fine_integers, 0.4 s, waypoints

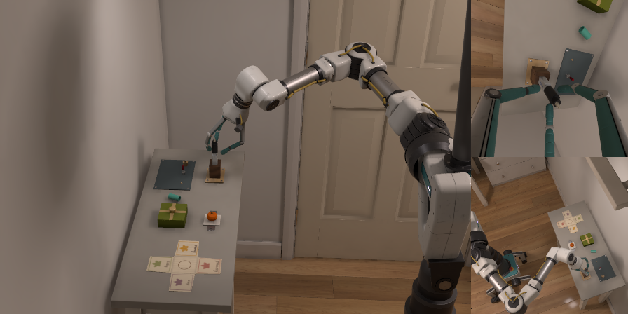R 641 -452 117, 40 -16 -90, 85 -31 43, 37, tips 0 -27 200, 21 12 200, -21 12 200. Base. Camera 502 1375 1301, 3 -83 -56, -100 -4 0
64124,-45223,11717,22510,15763,3373,3728,0,-2657,19992,2083,1235,19986,-2101,1224,19992,0,0,0

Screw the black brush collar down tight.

64570,-45075,12406,16262,26448,206,3592,0,-2426,19974,2099,1215,19920,-2112,1230,19898,2,-8,0
